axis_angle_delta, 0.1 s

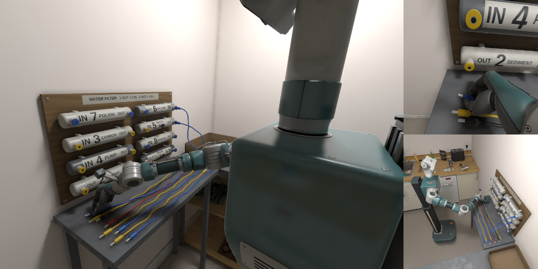R 684 79 18, 8 51 -86, 99 -17 0, 1, tips 16 36 124, 16 59 126, 7 45 63, -10 43 57, -22 42 52. Base. Camera 10 314 505, 58 -77 -27, -79 -61 5

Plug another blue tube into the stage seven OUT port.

position: -0.2 0.0 0.4; gripper: 0.0; thumb: 0.1 1.0 -0.3; index: 0.1 -0.9 -0.3; middle: 0.0 0.0 -0.1; ring: 0.0 0.0 0.0; little: 0.0 0.0 -0.1
base: 0.0 0.0 0.0
